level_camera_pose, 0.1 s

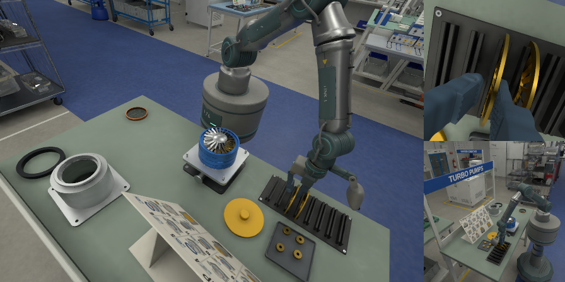R 361 587 376, 0 100 0, 81 0 -58, 15. Base. Camera 647, 7 69 72, 100 -10 0
R590647344500600500581500442015 B500500500

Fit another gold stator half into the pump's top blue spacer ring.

R590647344500600500581500442001
